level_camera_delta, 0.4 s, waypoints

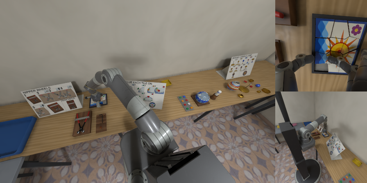R -424 898 528, -1 100 -1, -26 1 97, 38, tips 0 -32 158, 30 123 159, 0 29 160, -30 118 163. Base. Head -25 53. Camera 922, 0 79 61, 100 0 0

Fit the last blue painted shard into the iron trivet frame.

R501476501500500500510t500495500i500501499m500505500r500506495 B500500500 E501500
